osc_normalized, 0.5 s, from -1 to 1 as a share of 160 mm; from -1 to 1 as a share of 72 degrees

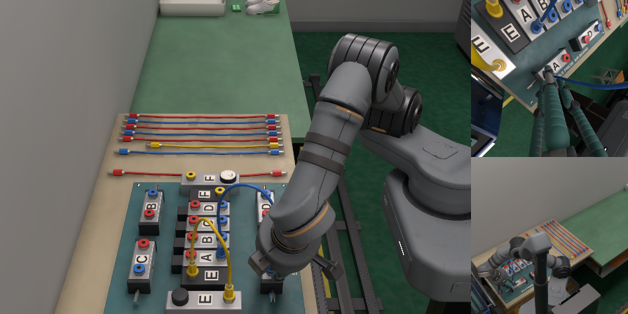R 382 79 74, 6 -49 -87, 17 -85 49, 31. Base. Camera 460 806 853, 0 -81 -59, -100 0 1

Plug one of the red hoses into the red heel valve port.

[-0.054, 0.278, 0.307, 0.185, 0.047, 0.102, 0.51, 0.000, 0.000, 0.000]
